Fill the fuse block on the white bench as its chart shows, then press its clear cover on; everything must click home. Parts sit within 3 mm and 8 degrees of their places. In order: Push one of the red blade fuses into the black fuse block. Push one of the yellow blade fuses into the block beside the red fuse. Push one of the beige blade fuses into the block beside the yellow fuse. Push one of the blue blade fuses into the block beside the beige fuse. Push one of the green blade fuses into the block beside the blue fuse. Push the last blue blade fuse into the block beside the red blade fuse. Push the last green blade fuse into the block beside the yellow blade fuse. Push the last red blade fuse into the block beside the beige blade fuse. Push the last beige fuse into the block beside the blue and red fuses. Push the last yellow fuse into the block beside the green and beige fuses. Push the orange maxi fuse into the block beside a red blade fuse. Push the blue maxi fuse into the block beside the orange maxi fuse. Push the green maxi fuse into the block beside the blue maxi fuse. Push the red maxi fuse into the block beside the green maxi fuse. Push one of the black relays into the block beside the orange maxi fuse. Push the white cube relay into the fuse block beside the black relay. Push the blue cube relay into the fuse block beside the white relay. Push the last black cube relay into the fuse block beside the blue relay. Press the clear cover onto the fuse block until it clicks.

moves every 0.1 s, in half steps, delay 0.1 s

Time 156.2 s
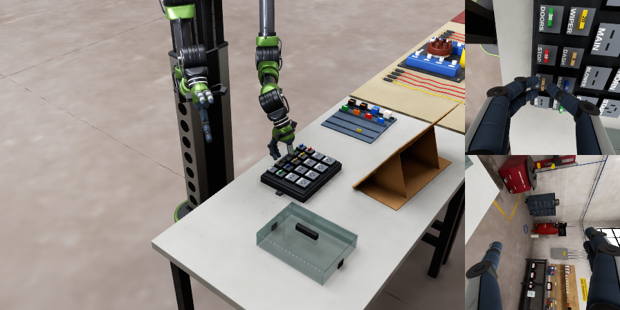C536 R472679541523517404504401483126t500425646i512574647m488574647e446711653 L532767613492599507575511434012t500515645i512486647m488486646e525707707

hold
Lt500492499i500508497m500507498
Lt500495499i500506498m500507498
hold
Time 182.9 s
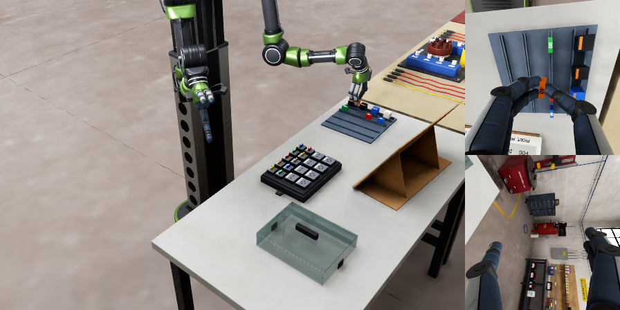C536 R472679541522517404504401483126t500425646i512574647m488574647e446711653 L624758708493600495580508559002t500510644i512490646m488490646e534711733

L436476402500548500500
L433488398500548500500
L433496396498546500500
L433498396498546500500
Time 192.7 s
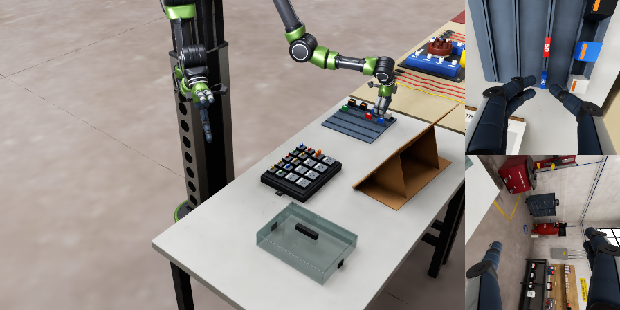C536 R472679541523517404504401483126t500425646i512574647m488574647e446711653 L650770695494600493565509575020t500519645i512482646m488482647e563702720

L498538500
L500532500500498500500
L498522500
L498512500
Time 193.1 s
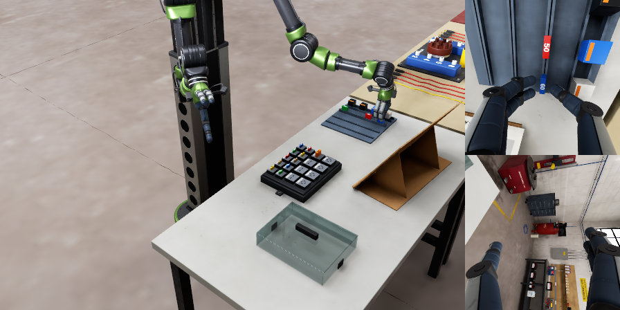C536 R472679541523517404504401483126t500425646i512574647m488574647e446711653 L650775694494600493565509575020t500519645i512482646m488482647e564701719

hold
hold
hold
Lt500495500i500504500m500505500
hold
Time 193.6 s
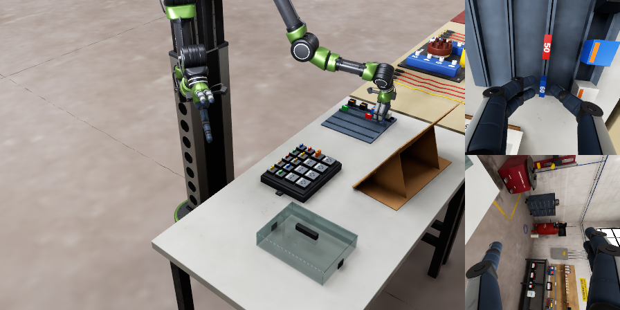C536 R472679541523517404504401483126t500425646i512574647m488574647e446711653 L650777694494600493565509576020t500519645i512482646m488482647e565701719

Lt500495500i500504500m500505500
Lt500495500i500505500m500505500
Lt500495500m500505500
Lt500495500i500505500m500505500
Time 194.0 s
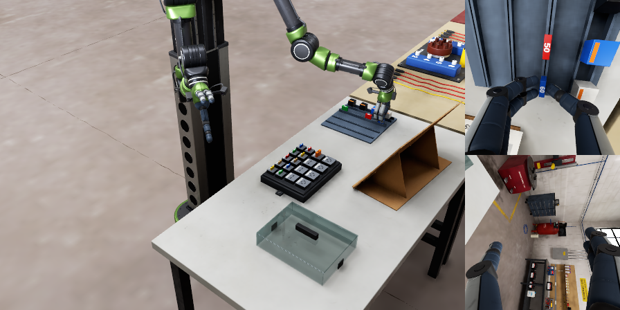C536 R472679541523517404504401483126t500425646i512574647m488574647e446711653 L650777694494600493565509576008t500513646i512487646m488488647e565701719

Lt500500499i500502500m500501500
Lt500491495i500507497m500507496
Lt500481490i500514494m500515493
Lt500474485i500519490m500520490
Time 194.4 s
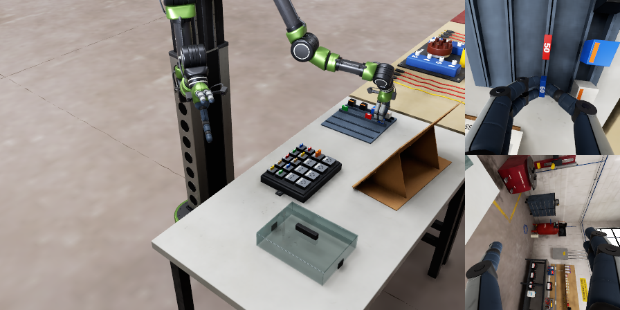C536 R472679541523517404504401483126t500425646i512574647m488574647e446711653 L650777694494600493565509576004t500511645i512489646m488490646e564701719

L499478502500504500500t500476487
L499444502500508500500
L490410494500518500500
L474392477500530500500
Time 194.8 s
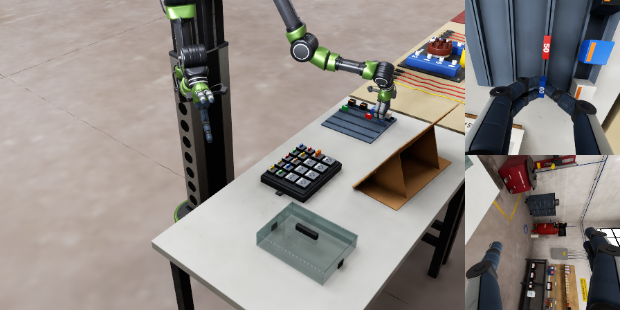C536 R472679541523517404504401483126t500425646i512574647m488574647e446711653 L650772694494600494567509574002t500510644i512490646m488490646e563702720

L448402454500540500500
L423428434500546500500
L405458417500548500500
L399480410500550500500
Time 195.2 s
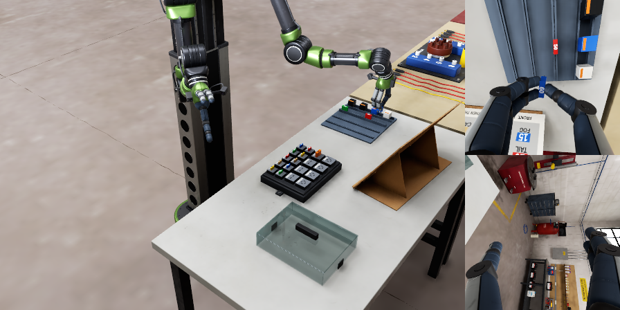C536 R472679541522517404504401483126t500425646i512574647m488574647e446711653 L643758688493600495580509560002t500510644i512490646m488490646e556705720

L396492407500548500500
L396498407500548500500
L396498407500548502500
L397500409499548502500
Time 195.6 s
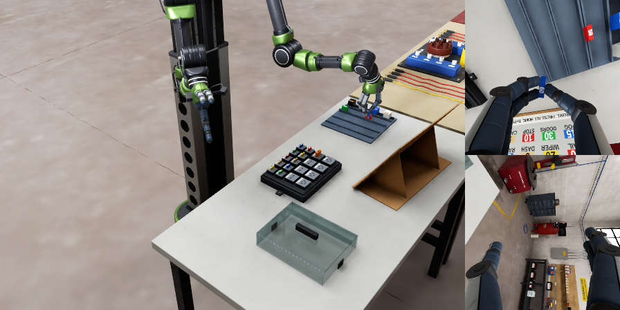C536 R472679541522517404504401483126t500425646i512574647m488574647e446711653 L624755670493600498595508531002t500510644i512490646m488490646e544708720

L397498409499548502500
L395500409498548500500
L395498409498548500500
L397500409498548500500
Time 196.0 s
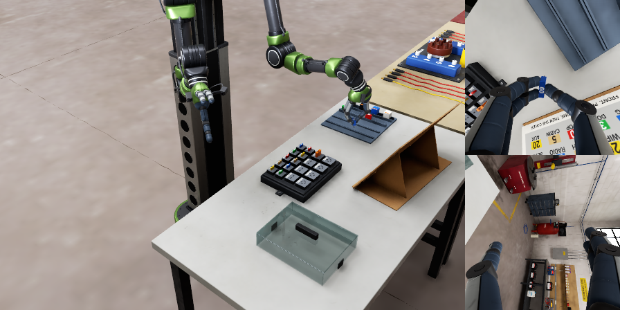C536 R472679541522517404504401483126t500425646i512574647m488574647e446711653 L606755654492600500600508502002t500510644i512490646m488490646e538709720

L397500409498548500500
L397500409500548502500
L397498409500546502500
L397498409499546502500
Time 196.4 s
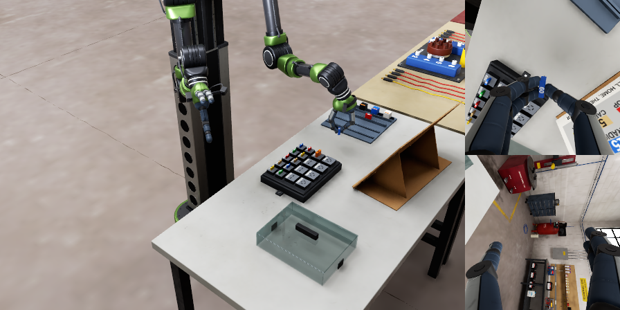C536 R472679541522517404504401483126t500425646i512574647m488574647e446711653 L588755638492600503596508474002t500510644i512490646m488490646e535709716

L397500409498548500500t500478488
L397504411498548500500
L405516417498546500500
L415532427498542500500
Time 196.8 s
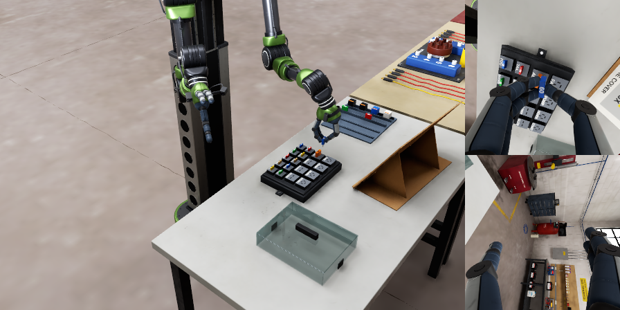C536 R472679541522517404504401483126t500425646i512574647m488574647e446711653 L571756622494600505585508448002t500510644i512490646m488490646e533707709

L439540448499532502500
L465538473
L488528493
L498518500
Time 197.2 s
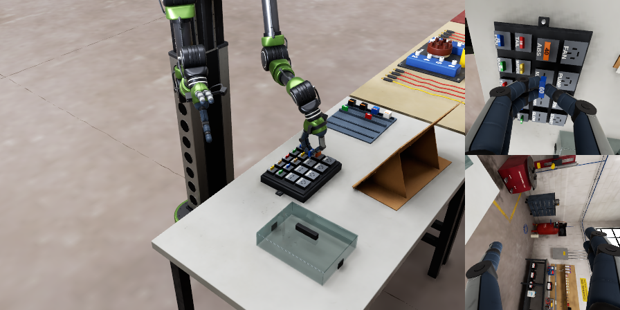C536 R472679541523517404504401483126t500425646i512574647m488574647e446711653 L561762613494600506574509434002t500510644i512490646m488490646e532706706

hold
L501504504
hold
hold
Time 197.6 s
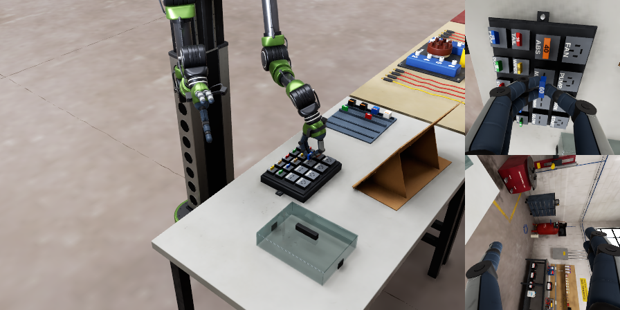C536 R472679541523517404504401483126t500425646i512574647m488574647e446711653 L561764613494600506574509434002t500510644i512490646m488490646e532706706

hold
L500498502
hold
hold
L501498504
hold
Lt500479489i500519490m500520490
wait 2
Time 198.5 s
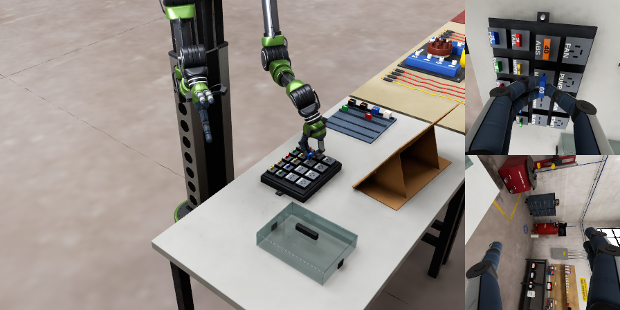C536 R472679541523517404504401483126t500425646i512574647m488574647e446711653 L561764613494600506575509434002t500510644i512490646m488490646e532706706

L500502502502500501500
L500506500505502503500
L500508500
L500508502
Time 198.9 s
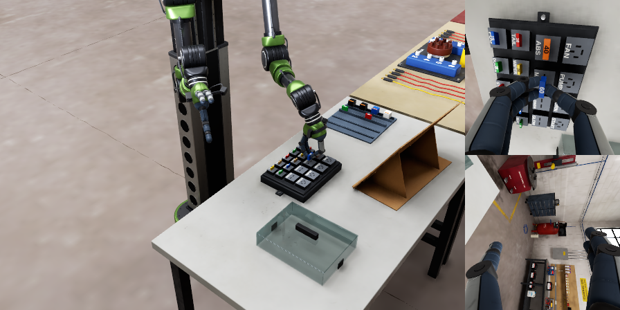C536 R472679541523517404504401483126t500425646i512574647m488574647e446711653 L561765613492599508574511434002t500510644i512490646m488490646e532706704

L501510504500500502500
L501510504
L500508502
hold
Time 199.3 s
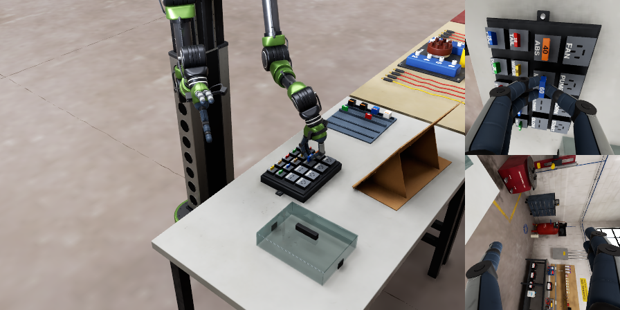C536 R472679541523517404504401483126t500425646i512574647m488574647e446711653 L561766613492599508574512434002t500510644i512490646m488490646e533705704

hold
hold
L499500504
L499494504
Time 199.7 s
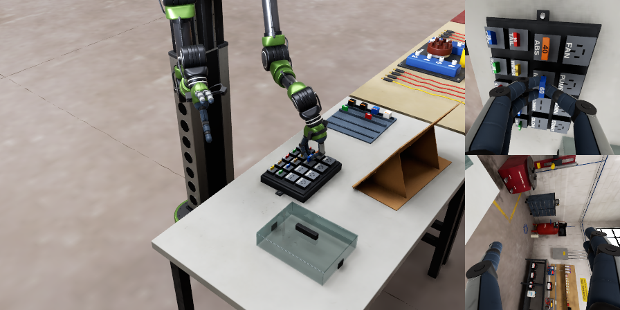C536 R472679541523517404504401483126t500425646i512574647m488574647e446711653 L561766613492599508574512434002t500510644i512490645m488490646e533705704

L499488504498502500500
L499486502
L499488502
hold
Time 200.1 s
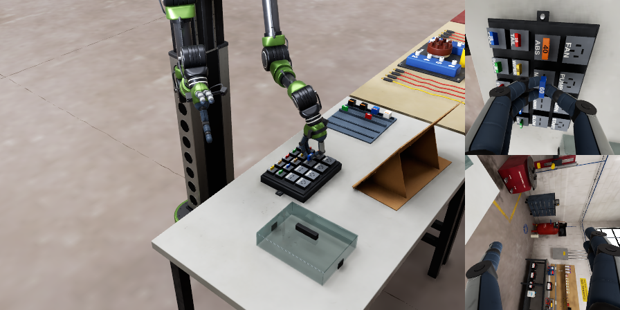C536 R472679541523517404504401483126t500425646i512574647m488574647e446711653 L561765613491599507573511433002t500510644i512490645m488490646e532706705

hold
L500498502
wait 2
L501500504500498500500
L501504504
L499506504498498500500
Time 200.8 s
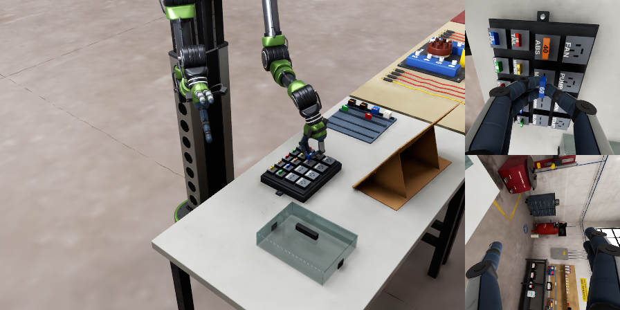C536 R472679541523517404504401483126t500425646i512574647m488574647e446711653 L561765613491599508574511433002t500510644i512490645m488490646e533706705

L499506502
L499508502
L500510502
L500508502
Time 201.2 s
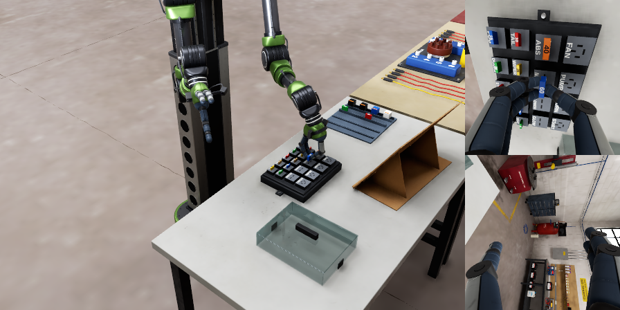C536 R472679541523517404504401483126t500425646i512574647m488574647e446711653 L561766613491599507574511434002t500510644i512490645m488490646e532706705

L500504502
hold
hold
L501512504
L501522504
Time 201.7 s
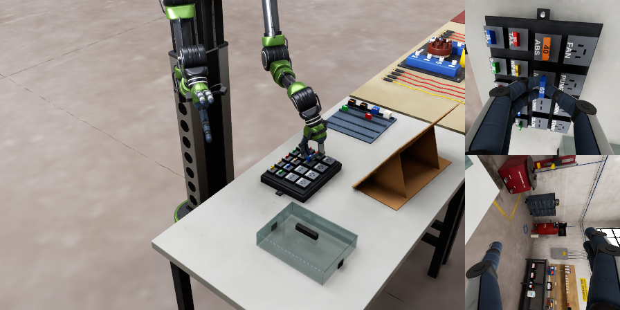C536 R472679541523517404504401483126t500425646i512574647m488574647e446711653 L561767613491599507574511434002t500510644i512490645m488490646e533706705

L499530506
L497530507
L498528509
Lt500480490m500521489
